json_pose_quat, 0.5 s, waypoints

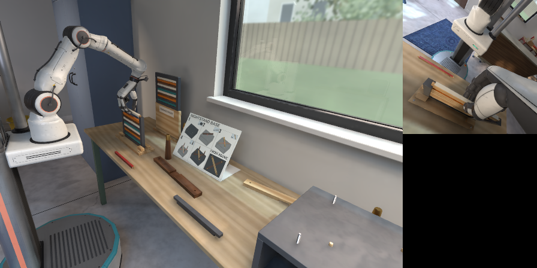R 527 209 1015, 20 5 -98, -98 -6 -20, 8, tips 18 50 176, 33 78 177, 9 80 177, -15 61 80, -31 59 72. Base. Camera 105 -1251 1461, 53 76 -38, 83 -55 5
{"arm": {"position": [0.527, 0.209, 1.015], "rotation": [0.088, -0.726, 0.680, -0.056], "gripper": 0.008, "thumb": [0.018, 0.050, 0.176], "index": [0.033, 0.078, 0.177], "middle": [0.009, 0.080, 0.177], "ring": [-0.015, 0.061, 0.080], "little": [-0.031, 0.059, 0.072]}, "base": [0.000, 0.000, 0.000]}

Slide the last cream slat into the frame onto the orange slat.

{"arm": {"position": [0.522, 0.208, 1.009], "rotation": [0.071, -0.736, 0.670, -0.065], "gripper": 0.000, "thumb": [0.023, 0.070, 0.170], "index": [0.031, 0.070, 0.174], "middle": [0.009, 0.071, 0.173], "ring": [-0.015, 0.060, 0.080], "little": [-0.030, 0.059, 0.072]}}
